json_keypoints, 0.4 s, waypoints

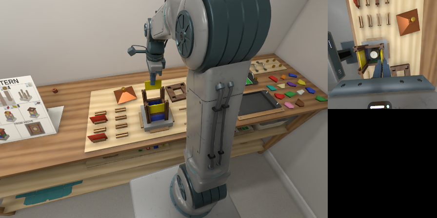R 501 31 237, 1 13 -99, 100 -7 0, 3. Camera -5 128 682, 60 -18 -78, -29 -96 0
{"arm": {"points": [500.4, 16.0, 355.7, 490.0, 31.9, 236.6, 512.7, 30.3, 236.6]}}

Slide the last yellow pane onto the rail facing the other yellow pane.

{"arm": {"points": [500.1, 23.2, 312.8, 491.4, 35.1, 193.3, 511.3, 33.7, 193.4]}}
